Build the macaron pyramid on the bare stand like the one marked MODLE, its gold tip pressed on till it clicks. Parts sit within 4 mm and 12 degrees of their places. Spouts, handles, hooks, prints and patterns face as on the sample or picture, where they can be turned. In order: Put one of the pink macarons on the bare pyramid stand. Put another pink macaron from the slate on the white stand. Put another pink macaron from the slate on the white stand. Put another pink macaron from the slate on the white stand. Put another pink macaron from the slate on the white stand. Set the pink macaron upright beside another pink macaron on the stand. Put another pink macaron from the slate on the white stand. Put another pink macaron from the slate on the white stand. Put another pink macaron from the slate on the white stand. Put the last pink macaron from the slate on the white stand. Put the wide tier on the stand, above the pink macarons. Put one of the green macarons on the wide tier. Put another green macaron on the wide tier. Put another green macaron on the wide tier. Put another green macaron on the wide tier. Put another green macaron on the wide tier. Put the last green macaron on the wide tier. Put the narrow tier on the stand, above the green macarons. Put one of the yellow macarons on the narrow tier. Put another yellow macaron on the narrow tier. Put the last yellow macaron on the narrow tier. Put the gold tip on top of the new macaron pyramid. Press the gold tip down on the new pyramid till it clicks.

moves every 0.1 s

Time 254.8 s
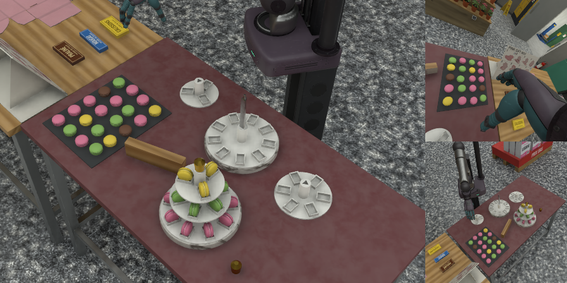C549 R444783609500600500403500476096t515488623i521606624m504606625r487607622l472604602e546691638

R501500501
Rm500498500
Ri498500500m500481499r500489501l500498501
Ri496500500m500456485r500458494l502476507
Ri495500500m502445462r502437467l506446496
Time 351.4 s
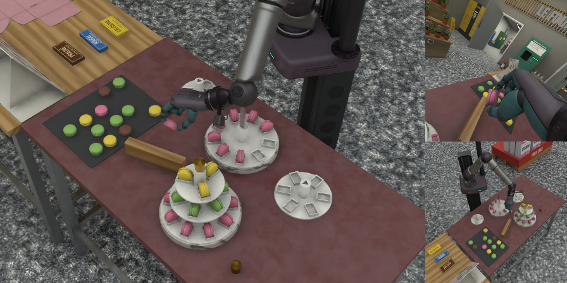C549 R472808527455589499413457525023t515520624i515571625m507545563r490543556l478542551e542712582

R574508497481514497500
R574510499480514497500
R572513503480514497500e524497498
R569515505480515498500e524499496
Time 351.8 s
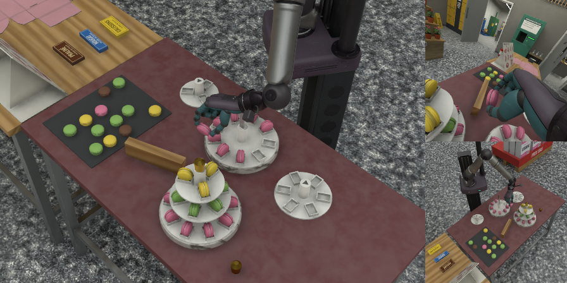C549 R496811526457589487418467546023t515520624i515571625m507545563r490543556l478542551e550710582

R566517508480515498500e524501495
R563520510479515499500
R560524514479515499500
R557528517479515500500
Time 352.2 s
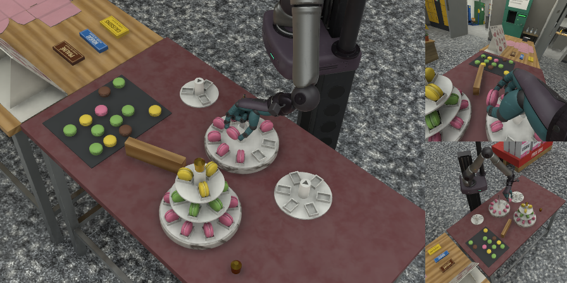C549 R516818529455585473426482565023t514520624i515571625m507545563r490543556l478542551e557711580

R553535521480515501500
R548543524482515501500
R538550525486512501500
R528553523490508501500e521531470
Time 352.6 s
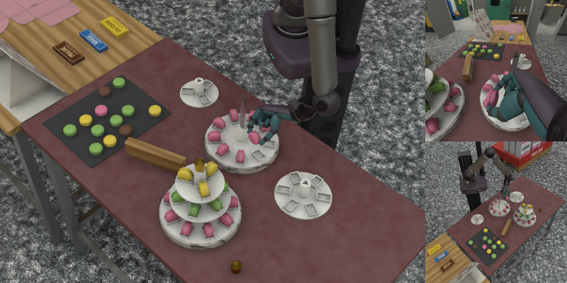C549 R531830536450579464438496578023t514520624i515571625m507545563r490543556l478542551e564716574

R516549518
R508541512497502500500
R503527507
hold
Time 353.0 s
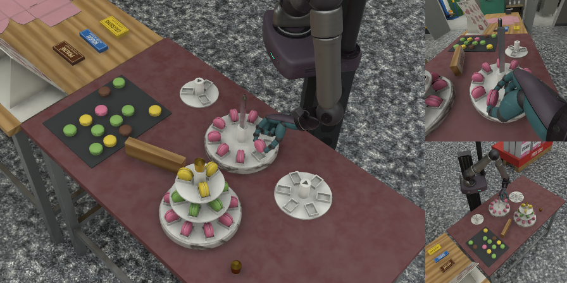C549 R535844540448576462441500581023t514520624i515571625m507545563r490543556l478542551e569725567

hold
hold
Rt502514498
hold
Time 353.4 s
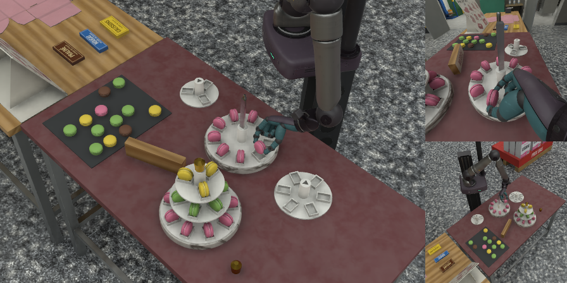C549 R535845540448577462441500581023t515520624i515571625m507545563r490543556l478542551e569726566

hold
hold
hold
R499499500
hold
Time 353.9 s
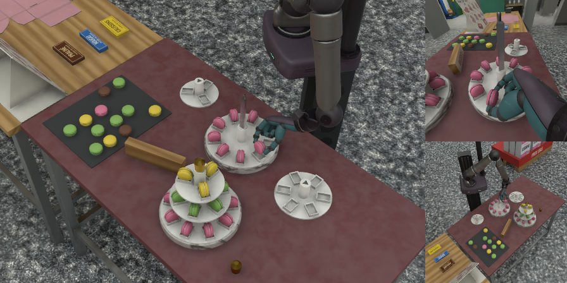C549 R535845540448577462441500581023t515521625i515571625m507545563r490543556l478542551e569726566

hold
hold
hold
R500506501
R500511500500499500500
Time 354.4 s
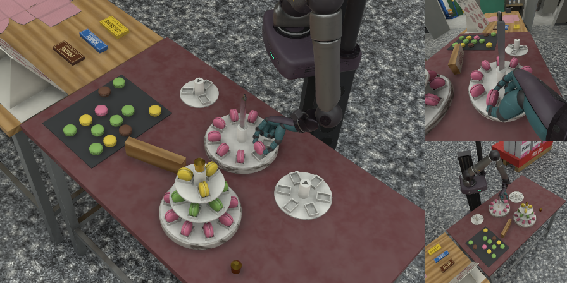C549 R535846540448577462441500581023t515521625i515572625m507545563r490543556l478542551e569726566

R500515500
R500514500
R500510501
hold
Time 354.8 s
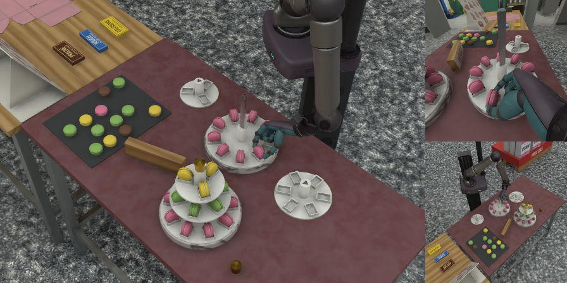C549 R535850540448577462440500580023t515521625i515571625m507545563r490543556l478542551e569730563

hold
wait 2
R500499501t500507499i501494499
Rt499500500i500499500
R500498501t500498500i500502500
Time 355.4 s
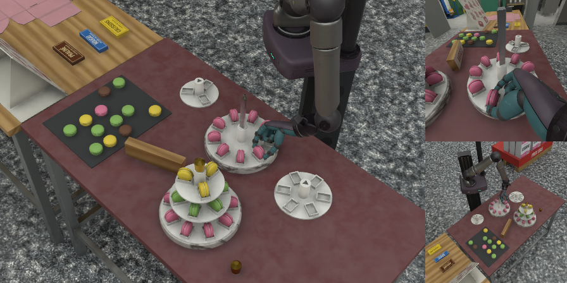C549 R535851540449577462440500580024t515520625i515572625m507545563r490543556l478542551e569730563

R500495501t500496500i500504500
R500486501t501494500i500506500m500499503r500499502l500499501
R498475500t500496500m500499507r500497503l501497503
R496460496m500498507r500498506l500498505
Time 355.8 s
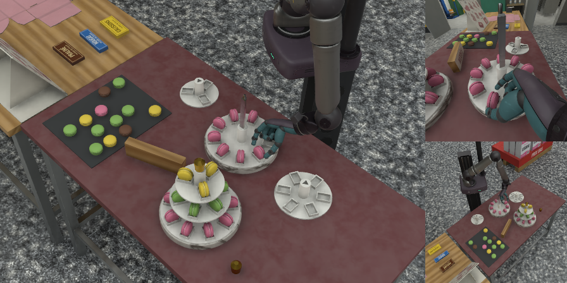C549 R535847540448577462440500580032t515514625i515578625m507544566r490541558l479540552e568727565

R492448492m500500506r500499504e493464529
R485439488m500500505l500500502e491461535
R477436486500499501500t500501500r500500502l501500502
R467438484
